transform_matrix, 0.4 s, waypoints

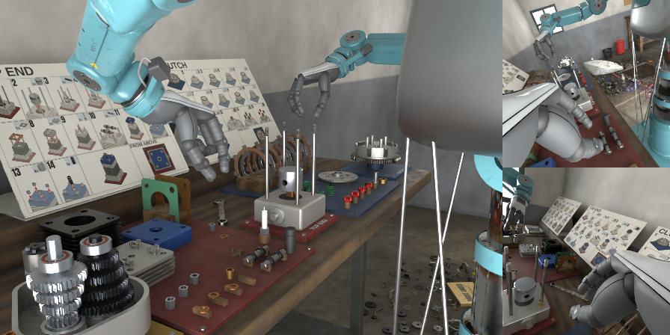R 515 -29 210, -32 39 -86, 52 84 19, 21, tips 15 29 125, 21 65 125, 4 65 125. L 288 357 174, -35 -26 -90, -44 90 -8, 11, tips 15 -28 125, 15 -65 125, 7 -43 74. Base. Camera -312 704 340, 80 -55 -23, -57 -82 -1
right matrix: -0.794 0.515 -0.323 0.515 0.383 0.836 0.392 -0.029 0.472 0.187 -0.861 0.210; gripper: 0.021; thumb: 0.015 0.029 0.125; index: 0.021 0.065 0.125; middle: 0.004 0.065 0.125
left matrix: -0.828 -0.437 -0.353 0.288 -0.363 0.896 -0.257 0.357 0.428 -0.085 -0.900 0.174; gripper: 0.011; thumb: 0.015 -0.028 0.125; index: 0.015 -0.065 0.125; middle: 0.007 -0.043 0.074
base: 0.000 0.000 0.000

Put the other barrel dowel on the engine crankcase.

right matrix: -0.794 0.515 -0.324 0.516 0.384 0.837 0.391 -0.029 0.472 0.186 -0.862 0.211; thumb: 0.016 0.029 0.124
left matrix: -0.839 -0.408 -0.360 0.278 -0.340 0.909 -0.240 0.359 0.425 -0.079 -0.902 0.043; thumb: 0.016 -0.028 0.125; index: 0.015 -0.066 0.125; middle: 0.007 -0.043 0.073
